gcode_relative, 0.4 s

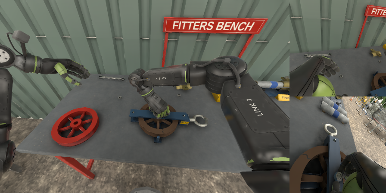R 443 -120 57, -1 0 -100, -60 -80 0, 12, tips 17 28 106, 17 66 108, 6 43 74, -10 40 66, -22 39 59. L 535 212 242, -13 -66 -74, -98 19 0, 58, tips 15 -10 124, 21 -83 125, 4 -83 125, -12 -84 122, -27 -86 109. Base. Head -7 42. Camera 107 -8 495, 74 -9 -67, -12 -99 0

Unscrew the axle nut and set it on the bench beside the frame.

T1 G91 G1 X1.1 Y1.7 Z0.3 A-0.3 B0.1 C-45.7 S11.7
